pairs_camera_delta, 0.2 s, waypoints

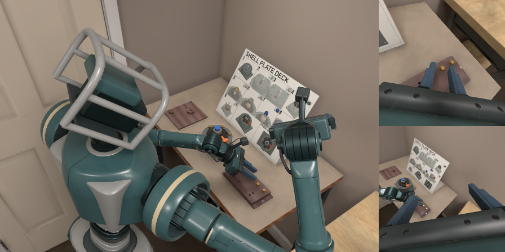R 276 -7 787, 33 -19 93, 91 -19 -36, 110. L 241 181 1210, 76 57 31, -20 67 -72, 27. Base. Camera 1037, -1 -73 -68

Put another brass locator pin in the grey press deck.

R: position x=+0 y=+0 z=+0 | L: position x=+7 y=+14 z=+2 rotation rx=+0.0 ry=+0.8 rz=-0.2 | base forward=+0 left=+1 turn_left=+0.1
